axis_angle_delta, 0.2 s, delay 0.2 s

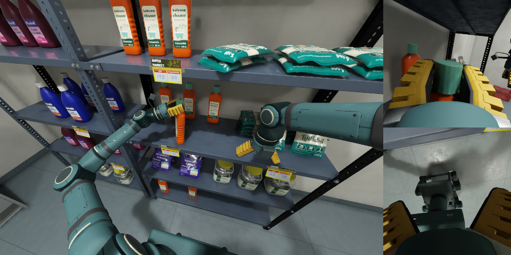R 441 -146 152, 0 0 -100, 0 -100 0, 87. L 610 202 240, 44 -85 28, -89 -46 0, 34. Camera 93 20 553, 75 18 -64, 24 -97 0

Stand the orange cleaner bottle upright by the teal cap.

right position: 0.0 0.0 0.0
left position: -0.8 1.4 -0.2; rotation: -0.87 -0.49 -0.10 4.4; gripper: 0.3
